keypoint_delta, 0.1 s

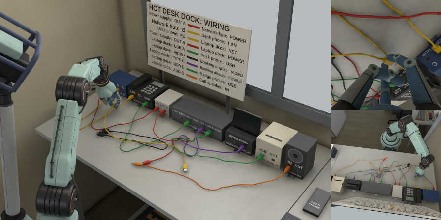R -325 1128 1644, 14 97 19, 58 -23 78, 21, tips 0 29 102, 13 5 147, -12 4 147. Base. Camera 1179, -4 58 81, 100 7 0

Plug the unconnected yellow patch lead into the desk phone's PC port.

R515495498510497510495504485t500500501i481498491m519497490 B500500500
